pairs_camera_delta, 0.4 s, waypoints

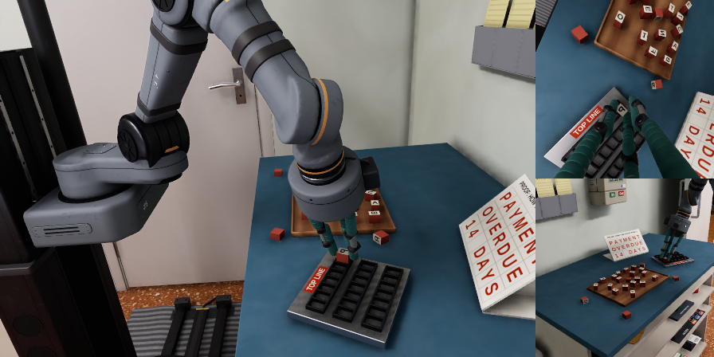R 133 116 654, 29 66 69, 40 -74 54, 26. Base. Camera 424, -9 -91 -39

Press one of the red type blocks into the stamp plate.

position x=+2 y=+8 z=+6 grip=-26 | base forward=+0 left=+0 turn_left=+0.0
